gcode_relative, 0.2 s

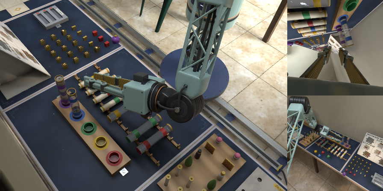R 894 165 172, 29 -91 -29, 90 16 39, 36. Base. Camera 1202 711 896, -43 -43 -79, -75 66 5

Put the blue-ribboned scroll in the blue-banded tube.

G91 G1 X-19.0 Y-10.3 Z-7.4 A10.6 B-4.0 C-10.8 S35.5
